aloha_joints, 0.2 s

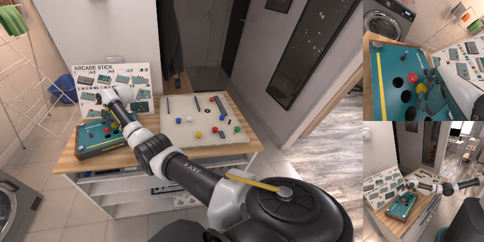R joints 59 -6 46 13 -70 -27, 704 -121 69, -1 0 -100, 87 50 0, 10, tips 18 29 107, 18 63 108, 7 45 63, -10 43 56, -22 42 51. Torso joints 364. Base. Head -38 42. Camera 72 -54 611, 57 -46 -69, -61 -79 2
[1.031, -0.097, 0.795, 0.233, -1.224, -0.469, 0.11, 0.018, 0.029, 0.107, 0.018, 0.063, 0.108, 0.007, 0.045, 0.063, -0.010, 0.043, 0.056, -0.022, 0.042, 0.051, 0.364, 0.000, 0.000, 0.000, -0.662, 0.733]

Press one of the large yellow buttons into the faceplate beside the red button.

[1.030, -0.097, 0.793, 0.233, -1.220, -0.470, 0.00, 0.018, 0.034, 0.104, 0.019, 0.056, 0.105, 0.007, 0.044, 0.063, -0.010, 0.042, 0.056, -0.021, 0.041, 0.052, 0.364, 0.000, 0.000, 0.000, -0.661, 0.733]
